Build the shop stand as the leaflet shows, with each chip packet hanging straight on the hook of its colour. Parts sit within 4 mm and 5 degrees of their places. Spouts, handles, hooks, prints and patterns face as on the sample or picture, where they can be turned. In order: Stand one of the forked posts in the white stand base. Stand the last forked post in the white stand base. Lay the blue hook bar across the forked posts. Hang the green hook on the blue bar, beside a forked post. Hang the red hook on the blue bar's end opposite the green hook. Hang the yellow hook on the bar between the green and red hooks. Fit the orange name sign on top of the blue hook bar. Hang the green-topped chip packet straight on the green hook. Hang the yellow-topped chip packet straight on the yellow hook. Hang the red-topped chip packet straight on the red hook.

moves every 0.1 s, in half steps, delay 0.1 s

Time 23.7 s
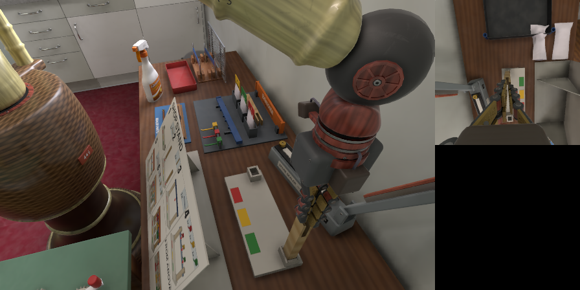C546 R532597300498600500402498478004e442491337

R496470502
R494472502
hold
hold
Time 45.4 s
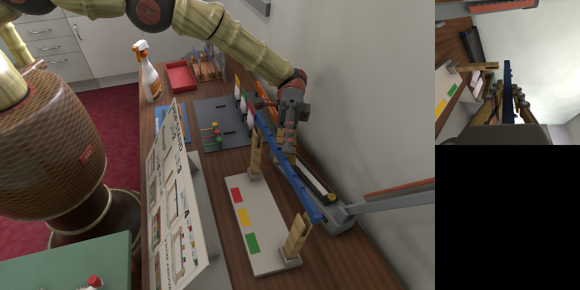C546 R529594332474500403501400500021e460534388

R496518500
R496516498
R496514498
R496514498
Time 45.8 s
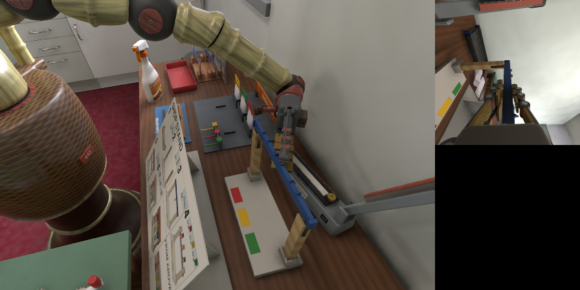C546 R529599332474500403502400500021e460539388

R496518498
R496520498
R496524498
R494526498
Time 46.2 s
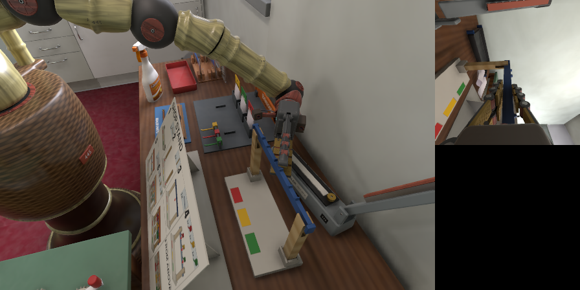C546 R529603332474500403502400500021e460544388

R494524498500502500500
R496520498
R496518498
R494510498
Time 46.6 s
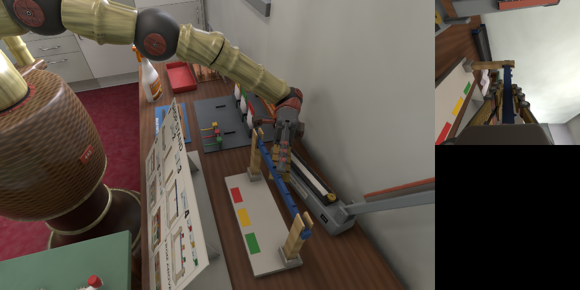C546 R528609332473500404502400499021e459551387

hold
hold
R496496498
hold
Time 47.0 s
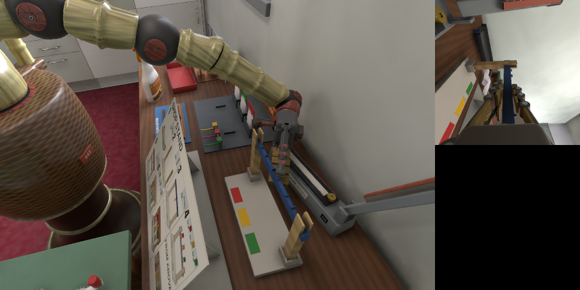C546 R528611332473500404502400500021e459553387

hold
R496496498502500500519
hold
hold
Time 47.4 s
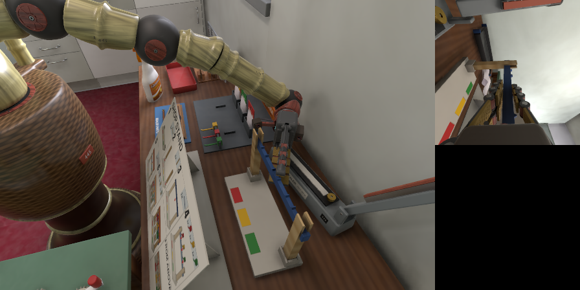C546 R529611332473500404502400499021e459553387

hold
hold
hold
hold
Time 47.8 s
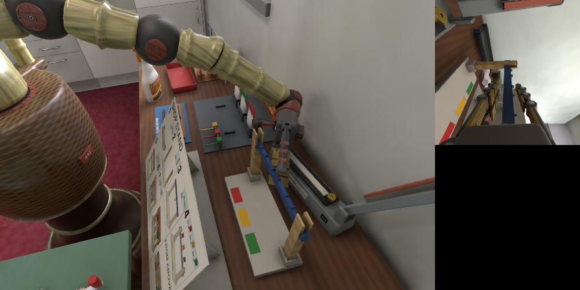C546 R529611332473500404503400499040e459553387

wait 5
R492494498
hold
hold
hold
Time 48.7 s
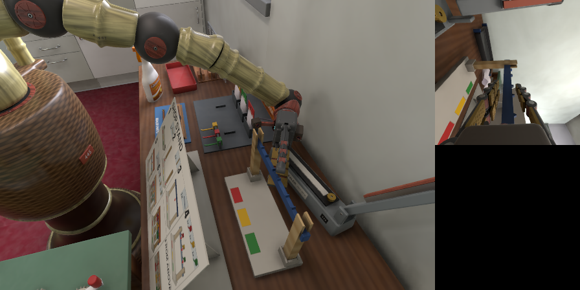C546 R528611332473500404503400499040e459552387

R514496496500492498500
R530492491500486498500
R532480491500484500500
R528466493500484498500
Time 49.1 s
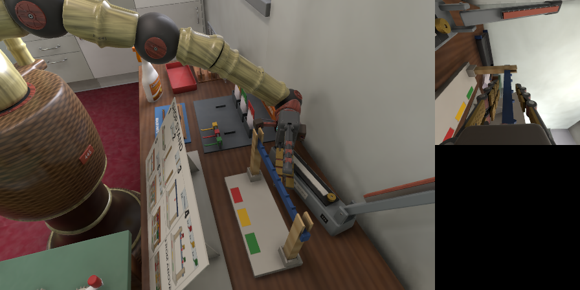C546 R533610331479500402502400499040e459552387

R516452502500480490500
R504444512501478482492
R497440522505476476500
R493444526509474474500
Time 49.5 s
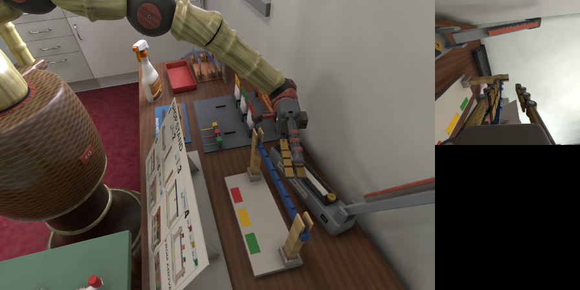C546 R536601332494501400493400499040e459536389

R491448530511474474500
R489450532515478476500
R485454534517480475500
R481456537519480475500
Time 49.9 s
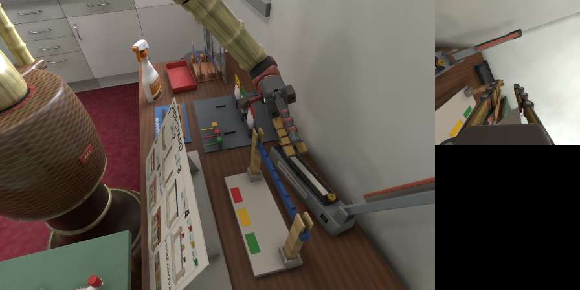C546 R534591339514509401476404488032e453512393

R477462539523482477500
R473464539525484477500
R469472539527486479500
R465476537529486481500
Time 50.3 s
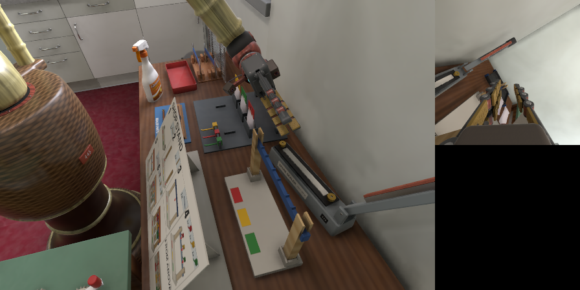C546 R529584347530521407463413468032e442492395

R463482537531488481500
R461488537531492481500
R459498537534494485500
R459502535536496487500
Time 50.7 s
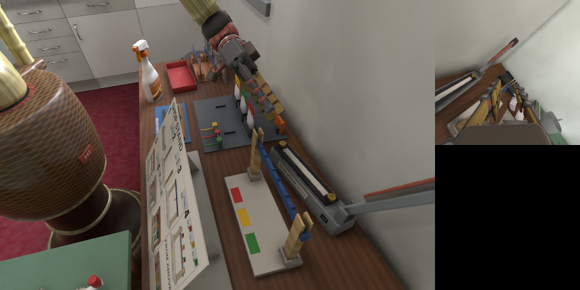C546 R522581356541536416455428447032e430476396

R457506533536498487500
R457510533536500487500
R459516533536504491500
R463516531538506493500
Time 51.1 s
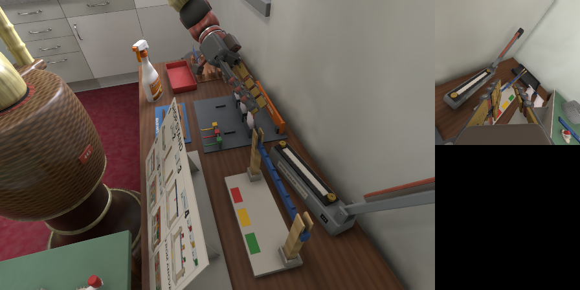C546 R513584363547552428450448430032e420466394

R465520529538506493500
R465522527538508495500
R465526529538510497500
R469526529536512499500
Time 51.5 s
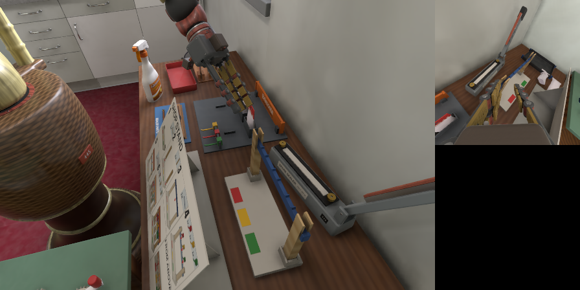C546 R506589370546567442444471422032e412460392

R469530529536514501500
R473530529536516501500
R473530527534516503500
R475530527532518505500
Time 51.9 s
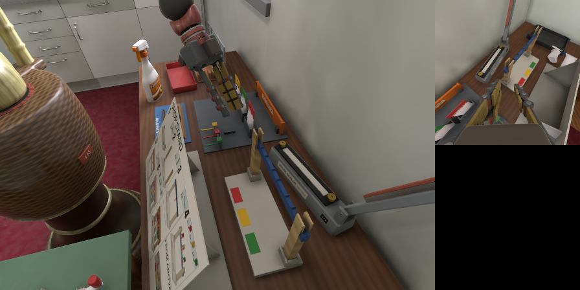C546 R500596377541580456436491424032e409457390

R479532527532520505500
R481534527532522507500
R483534525530522509500
R483534525528522511500
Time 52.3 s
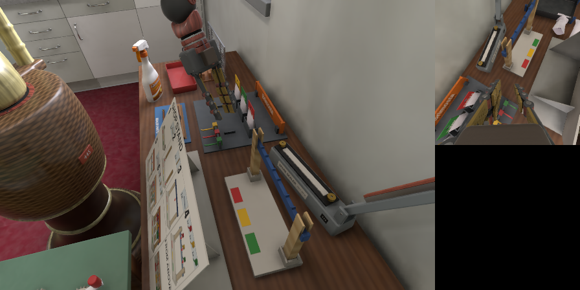C546 R496603383532590470425504434032e412457389

R485536524526524511500
R487536522526526511500
R489536520524526513500
R491536518522526515500
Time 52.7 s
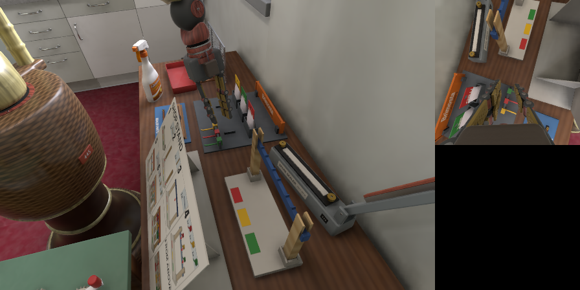C546 R493611388520597483414509450032e419458388

R492538516520528515500
R492540516518528515500
R494542514516526514500
R496542510514522512500
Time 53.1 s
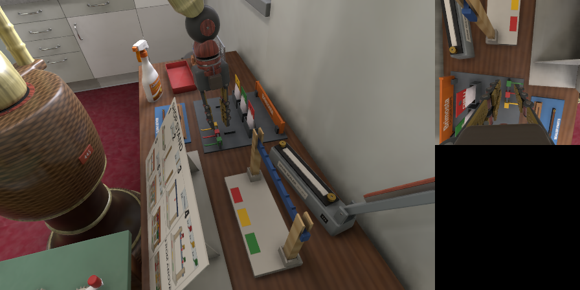C546 R492620392506600494405504469032e427463387

R496538506510518510500
R496528502506512506500
R498514500504506502500
hold
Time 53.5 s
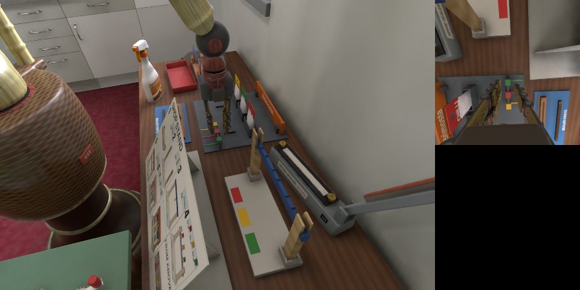C546 R492628393499600499402499480032e434470385

hold
hold
R498498500
R500498500
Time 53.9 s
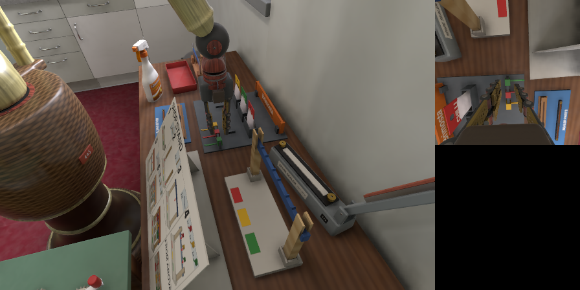C546 R492628393500600500402500480032e434471385

R500500500
R500498500
hold
hold
hold
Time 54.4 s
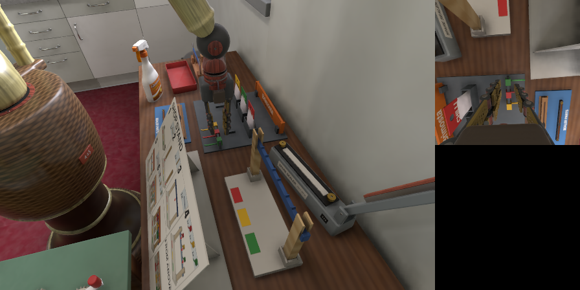C546 R492628394500600500402500480032e435471385

R498512496
R498528496
R496538496
R498534496
R496528496
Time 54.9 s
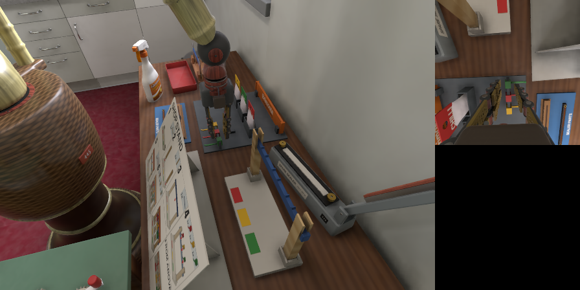C546 R492633393499600500402499480032e437475385

R498520498
R500508500
hold
hold
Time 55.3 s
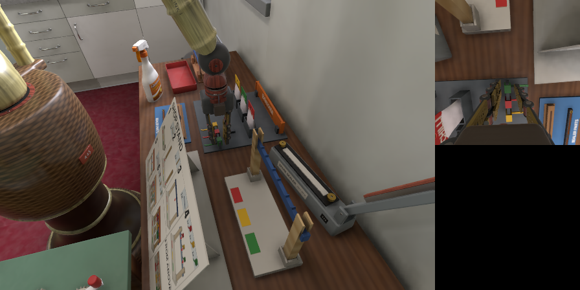C546 R492639393499600500402499480032e439479386

R498496498500500500468
hold
hold
hold
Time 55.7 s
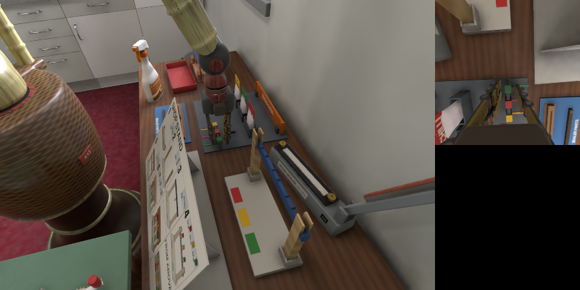C546 R492639393499600500402499480031e439479386

hold
hold
hold
hold
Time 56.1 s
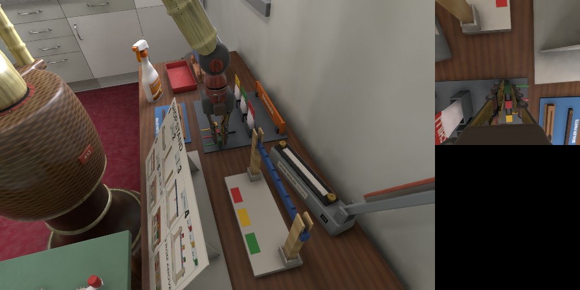C546 R492639393499600500402499480015e439479386

hold
hold
hold
hold
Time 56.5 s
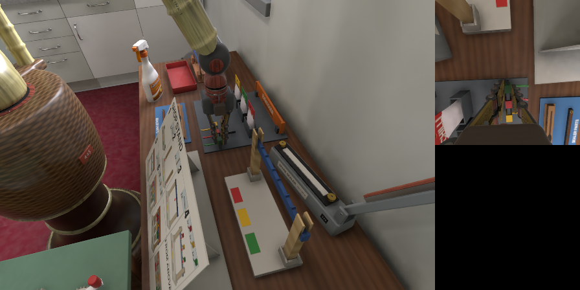C546 R492639393499600500402499480015e439479386

hold
hold
hold
R498496498
hold
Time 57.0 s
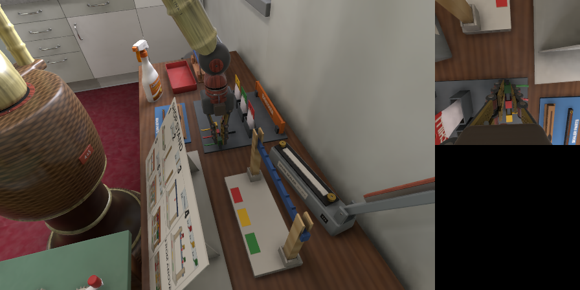C546 R492639393499600500402499480015e439479386

hold
R498476498
R498456498
R498438490
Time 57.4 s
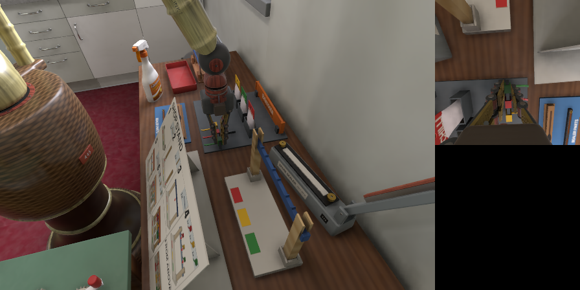C546 R492638393499600500402499480015e438478385

R497432476500502500500
R503422456
R506416440500502502500
R512414428
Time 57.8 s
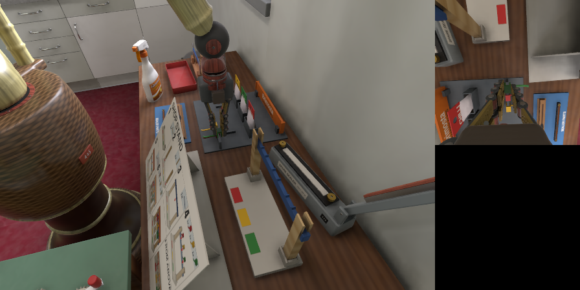C546 R492624388500600500402500481015e432468382

R516418421498502502500
R518422417
R521426415
R527430413
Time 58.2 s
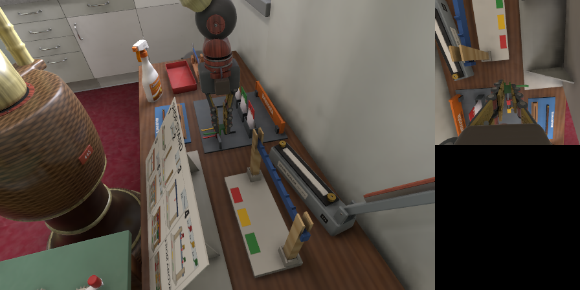C546 R496607373499600500402499482015e426459373

R529438409
R535444407
R537450407
R543456405498498500500
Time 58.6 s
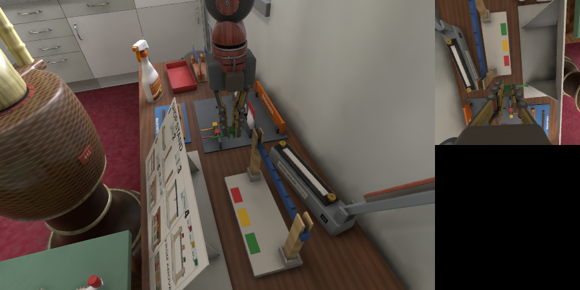C546 R502594354499600500402499482015e424456364

R547462405
R549474404500498500500
R553482404500496500500
R557496406
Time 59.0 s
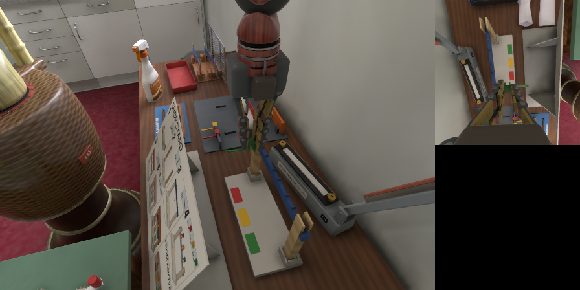C546 R512587334498600500402498481015e428459355

R559506412498496498500
R552522426
R542530443
R525532467
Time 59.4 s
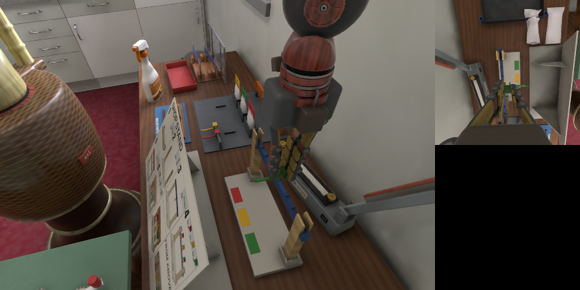C546 R525589316498600501402498478015e437471345

R512524484
R502512496
hold
R498498502
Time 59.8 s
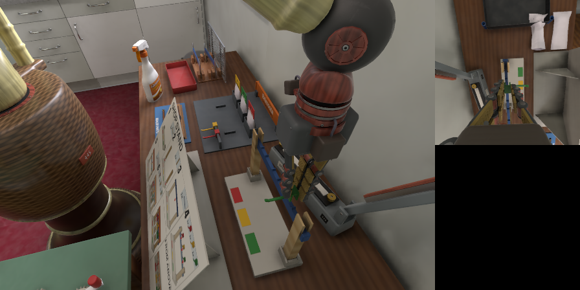C546 R529594311499600500402499478015e440477342

hold
R498498502
hold
R498496502
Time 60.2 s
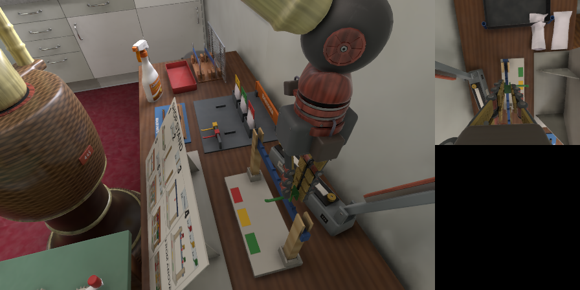C546 R529595311499600500402499478015e440477342

R498496504
hold
hold
hold
R498506500498500502500
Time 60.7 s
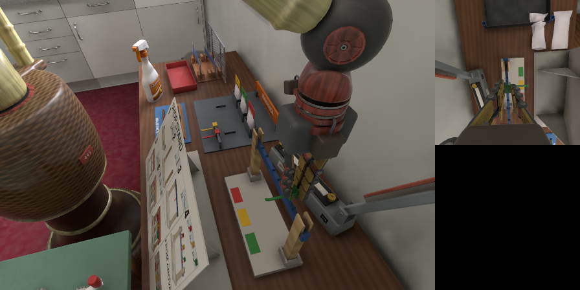C546 R529595312499600500402499478015e440477343

R500514502
R500518502
R500512500
R498510500
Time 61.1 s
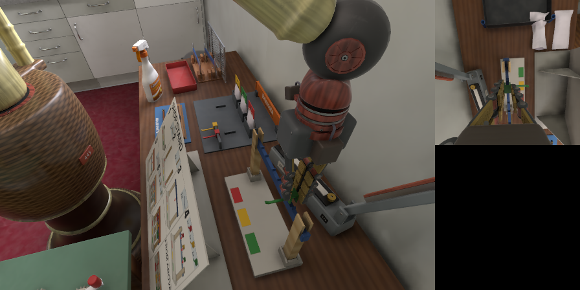C546 R529598312498600499402497478015e442480343

R496512500
R496516502
R496520502
R498520500
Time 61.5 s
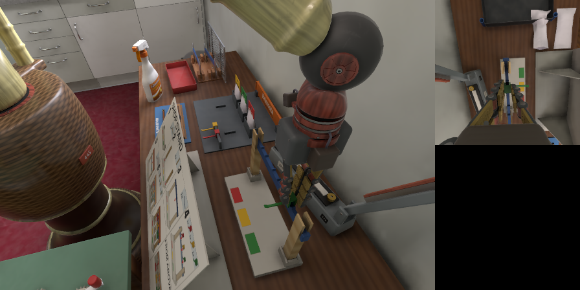C546 R529602312498600499402498478015e442481342

R498516500
R498506500
R496500500
R496496500
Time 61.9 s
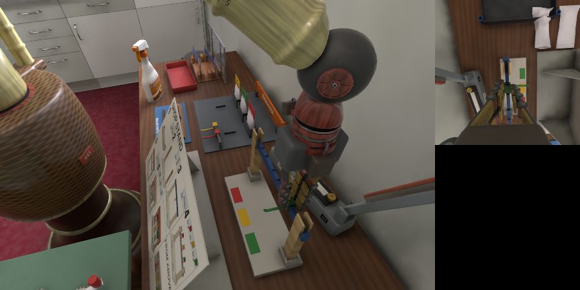C546 R529605312498600499402498478015e443483342

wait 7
R498496500500500500512
hold
hold
hold
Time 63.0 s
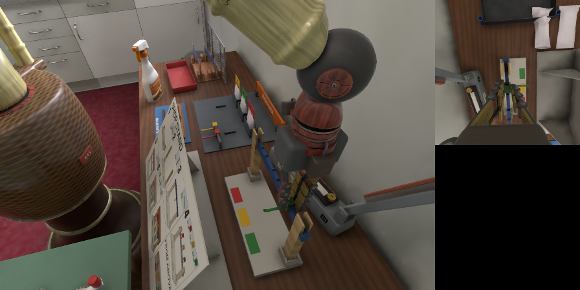C546 R529605312498600499402498478015e443483342

hold
hold
hold
hold
R496474500
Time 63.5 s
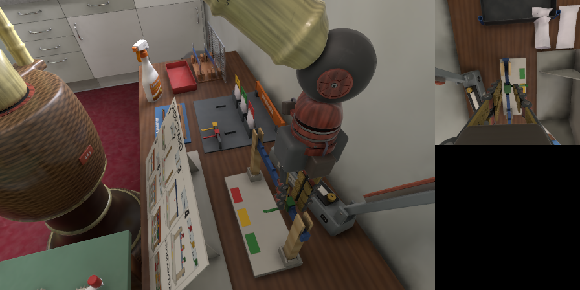C546 R529605312498600499402498478027e443483342

R494452504
R487430522
R473428547500502500505
R462432569
